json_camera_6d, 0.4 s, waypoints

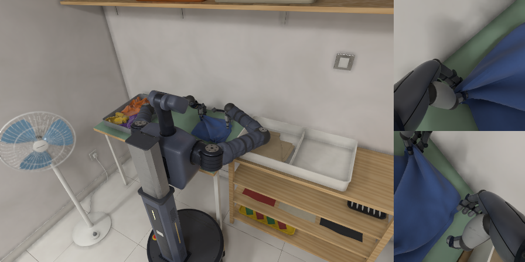R 218 -50 1745, 6 78 62, 16 -62 77, 58, tips 15 10 124, 21 83 125, 4 83 125, -12 84 122, -28 86 109. L 48 -111 1938, 12 81 58, -60 52 -61, 3, tips 18 -38 124, 22 -57 126, 4 -55 126, -13 -49 122, -27 -51 109. Base. Camera 1880, -9 -79 -60
{"right": {"position": [0.218, -0.050, 1.745], "rotation": [-0.986, -0.053, 0.160, 0.158, -0.618, 0.770], "gripper": 0.058, "thumb": [0.015, 0.010, 0.124], "index": [0.021, 0.083, 0.125], "middle": [0.004, 0.083, 0.125], "ring": [-0.012, 0.084, 0.122], "little": [-0.028, 0.086, 0.109]}, "left": {"position": [0.048, -0.111, 1.938], "rotation": [0.793, 0.274, -0.544, -0.598, 0.524, -0.607], "gripper": 0.003, "thumb": [0.018, -0.038, 0.124], "index": [0.022, -0.057, 0.126], "middle": [0.004, -0.055, 0.126], "ring": [-0.013, -0.049, 0.122], "little": [-0.027, -0.051, 0.109]}, "base": [0.000, 0.000, 0.000]}

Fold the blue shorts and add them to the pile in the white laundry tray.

{"right": {"position": [0.228, -0.062, 1.773], "rotation": [-0.961, -0.106, 0.255, 0.266, -0.605, 0.751], "gripper": 0.059, "thumb": [0.015, 0.010, 0.124], "index": [0.021, 0.083, 0.125], "middle": [0.004, 0.084, 0.125], "ring": [-0.012, 0.084, 0.122], "little": [-0.028, 0.086, 0.109]}, "left": {"position": [0.048, -0.112, 1.937], "rotation": [0.792, 0.275, -0.545, -0.598, 0.529, -0.602], "gripper": 0.000, "thumb": [0.017, -0.052, 0.119], "index": [0.021, -0.046, 0.122], "middle": [0.004, -0.051, 0.123], "ring": [-0.013, -0.049, 0.122], "little": [-0.027, -0.051, 0.109]}, "base": [0.000, 0.000, 0.000]}
